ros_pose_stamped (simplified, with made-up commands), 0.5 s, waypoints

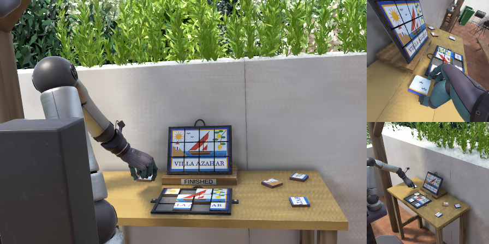R 528 8 58, 34 5 -94, 1 -100 -5, 32, tips 15 13 124, 15 76 125, 6 43 64, -10 41 57, -22 41 52. Base. Camera -634 -350 500, 96 17 -20, 16 -98 -6
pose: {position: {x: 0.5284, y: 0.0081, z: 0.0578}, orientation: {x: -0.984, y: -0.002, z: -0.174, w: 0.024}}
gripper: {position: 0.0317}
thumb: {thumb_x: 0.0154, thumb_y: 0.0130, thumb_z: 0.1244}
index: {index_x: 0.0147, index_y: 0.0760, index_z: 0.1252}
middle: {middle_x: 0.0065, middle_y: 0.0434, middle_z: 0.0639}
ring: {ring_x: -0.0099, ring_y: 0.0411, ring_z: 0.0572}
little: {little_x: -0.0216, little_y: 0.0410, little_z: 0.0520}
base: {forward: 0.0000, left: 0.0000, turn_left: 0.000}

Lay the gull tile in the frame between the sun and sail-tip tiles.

pose: {position: {x: 0.4768, y: -0.0532, z: 0.0660}, orientation: {x: -0.930, y: 0.341, z: -0.138, w: 0.026}}
gripper: {position: 0.0172}
thumb: {thumb_x: 0.0167, thumb_y: 0.0369, thumb_z: 0.1205}
index: {index_x: 0.0173, index_y: 0.0545, index_z: 0.1204}
middle: {middle_x: 0.0065, middle_y: 0.0444, middle_z: 0.0628}
ring: {ring_x: -0.0108, ring_y: 0.0428, ring_z: 0.0556}
little: {little_x: -0.0216, little_y: 0.0419, little_z: 0.0505}
base: {forward: -0.0006, left: -0.0006, turn_left: 0.000}
